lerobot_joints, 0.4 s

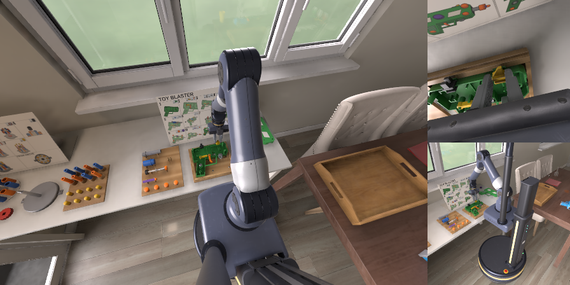R joints 1 53 91 5 51 -5, 453 10 802, -25 7 -97, 1 -100 -7, 23. Torso joints 507. Base. Head -13 58. Camera 8 139 1518, 52 -12 -85, -23 -97 0
{"j1.pos": 0.7, "j2.pos": 52.9, "j3.pos": 90.5, "j4.pos": 4.8, "j5.pos": 51.2, "j6.pos": -5.1, "grip.pos": 21, "t1.pos": 507.4, "forward.pos": 0.0, "left.pos": 0.0, "turn_left.pos": 0.0, "pan.pos": -13.1, "tilt.pos": 58.0}

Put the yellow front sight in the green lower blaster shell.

{"j1.pos": 0.7, "j2.pos": 53.6, "j3.pos": 90.6, "j4.pos": 4.9, "j5.pos": 50.3, "j6.pos": -5.2, "grip.pos": 14, "t1.pos": 507.3, "forward.pos": 0.0, "left.pos": -0.1, "turn_left.pos": 0.0, "pan.pos": -13.1, "tilt.pos": 57.9}
